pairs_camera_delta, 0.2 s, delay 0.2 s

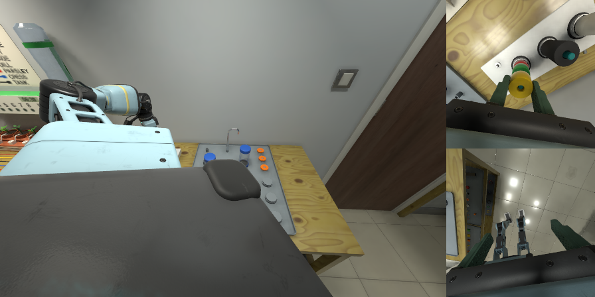R 293 289 57, 0 77 64, 41 58 -71, 110. L -369 -51 791, 1 77 63, -64 -48 60, 39. Base. Head 66 39. Camera 608, 0 -77 -63

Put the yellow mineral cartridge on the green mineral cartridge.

R: position x=+0 y=+0 z=+0 | L: position x=+0 y=+15 z=+12 rotation rx=+0.1 ry=-0.1 rz=+0.0 grip=+13 | base forward=+0 left=+0 turn_left=+0.0
